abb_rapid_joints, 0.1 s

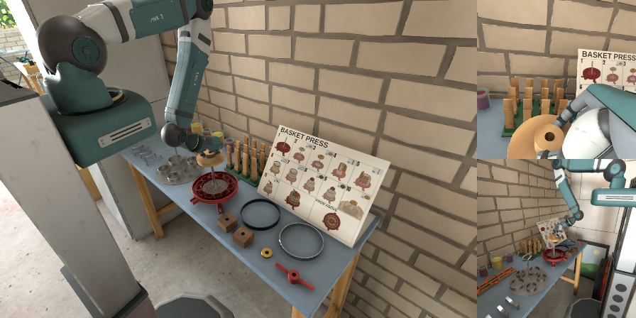R joints -2 75 138 -80 47, 403 46 1041, 30 45 -84, 83 -56 0, 20, tips 14 22 124, 14 69 125, 7 45 63. Torso joints 989. Base. Camera -139 -568 1535, 63 55 -55, 62 -78 -7
MoveAbsJ [-1.8,74.5,137.9,-80.4,47.0], vmax, fine, tool0;
g_MoveTo 20.3;
Set_thumb [14.2,21.8,124.3];
Set_index [14.4,69.4,125.4];
Set_middle [6.6,44.9,62.8];
Set_torso [988.7];
Set_base [0.0,0.0,0.0];

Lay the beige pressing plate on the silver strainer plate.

MoveAbsJ [-1.8,76.7,136.1,-80.7,47.0], vmax, fine, tool0;
g_MoveTo 5.6;
Set_thumb [15.7,42.7,119.4];
Set_index [17.6,48.5,119.4];
Set_middle [6.6,44.1,63.4];
